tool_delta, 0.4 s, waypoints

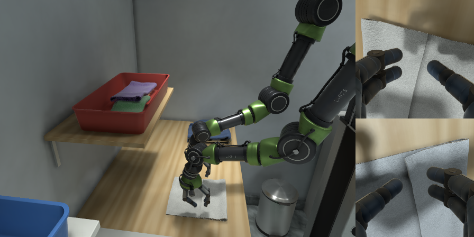R 118 744 941, 36 93 -5, 91 -36 -21, 28, tips 0 -23 145, 12 22 146, -12 23 146. L 92 745 752, 36 93 -6, -93 36 6, 28, tips 0 23 145, 12 -22 146, -12 -22 146. Base. Camera 806, 0 43 90, 100 0 0

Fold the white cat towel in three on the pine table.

R511591527542497500501t500500500i500500500m500500500 L509412527458497500501t500501500i500499500m500500500 B500500500
